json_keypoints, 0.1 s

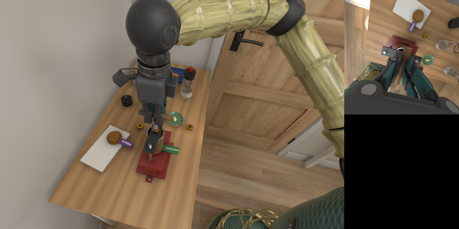R 654 -2 266, -1 1 -100, 33 -94 -1, 15. Camera 489 228 628, 28 -56 -78, -85 -52 7
{"arm": {"points": [655.8, -2.8, 386.4, 648.8, 14.4, 266.6, 660.2, -18.4, 266.2]}}

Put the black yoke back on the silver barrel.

{"arm": {"points": [656.0, -3.2, 385.2, 645.1, 24.9, 265.5, 664.2, -29.7, 264.9]}}
